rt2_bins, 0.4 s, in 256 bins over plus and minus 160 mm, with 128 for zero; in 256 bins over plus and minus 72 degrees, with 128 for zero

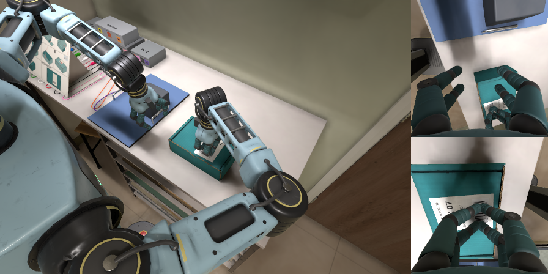R 454 -41 961, -1 -1 -100, -99 -17 1, 0, tips 19 -3 130, 19 6 130, -19 3 130, -19 -6 130. L 383 154 1022, 21 0 -98, 98 0 21, 58, tips 19 37 131, 19 -37 131, -19 -37 131, -19 37 131. Base. Camera 129 -323 1591, 45 41 -80, 70 -71 3

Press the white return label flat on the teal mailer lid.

0 143 132 117 128 128 128 255 128 128 128 128 128 128 128 128 128 128 128 128 127 128 128 128 128 128 123 128 128 128 128 128 128 128 128 128 128 128 128 128 128 128
